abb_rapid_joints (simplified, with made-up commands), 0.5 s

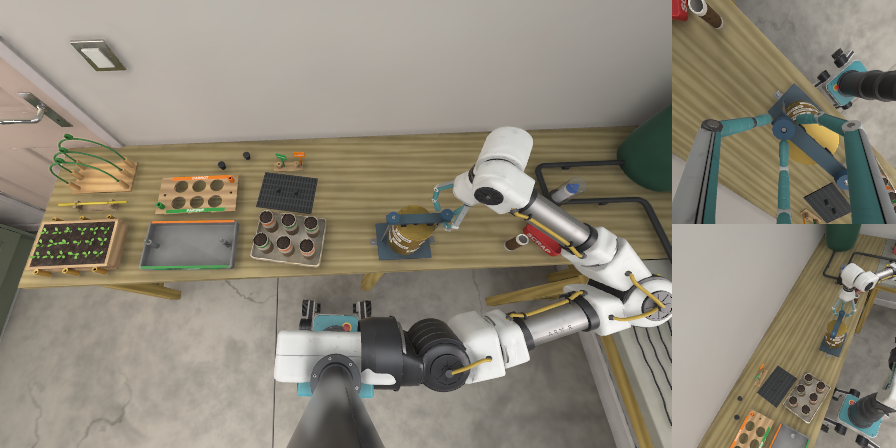R joints 120 75 -85 134 117 -107 -43, 388 -312 234, 0 0 -100, -29 96 0, 43, tips 0 -28 200, 24 14 199, -24 14 199. Torso joints 335. Base. Camera 72 -8 961, 36 1 -93, 2 -100 -1
MoveAbsJ [119.9,74.8,-85.4,134.2,117.1,-106.6,-43.3], v10, fine, tool0;
g_MoveTo 43.1;
Set_thumb [0.0,-28.2,199.7];
Set_index [24.0,14.2,199.1];
Set_middle [-24.1,13.8,199.5];
Set_torso [335.5];
Set_base [0.0,0.0,0.0];

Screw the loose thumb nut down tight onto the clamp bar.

MoveAbsJ [115.8,74.7,-81.0,134.2,116.7,-107.7,-113.6], v40, fine, tool0;
g_MoveTo 42.5;
Set_thumb [0.0,-28.1,199.8];
Set_index [23.9,13.6,199.0];
Set_middle [-23.9,13.1,199.4];
Set_torso [336.5];
Set_base [0.0,-0.1,0.0];
